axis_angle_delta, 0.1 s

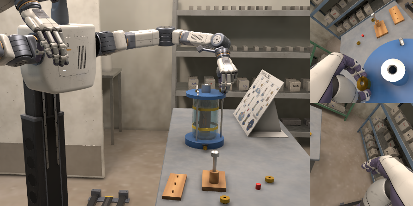R 496 -379 450, 0 0 -100, 100 0 0, 96, tips 15 -12 123, 21 106 124, 4 106 125, -13 107 122, -28 104 102. L 565 457 249, 0 0 -100, -74 68 0, 23, tips 16 -28 124, 23 -66 125, 6 -65 125, -9 -40 60, -21 -39 55. Base. Camera 1386 -1022 577, -61 76 -23, 78 63 0

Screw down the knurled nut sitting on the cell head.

right position: 0.0 0.0 0.0; thumb: 0.0 0.0 0.0
left position: 0.0 -0.1 0.0; rotation: 0.00 0.00 -1.00 29.5; gripper: 0.8; thumb: 0.0 -1.2 -0.3; index: -0.1 0.5 -0.1; middle: 0.1 0.4 -0.1; ring: 0.0 0.0 -0.2; little: 0.0 -0.1 -0.2
base: 0.0 0.0 0.0
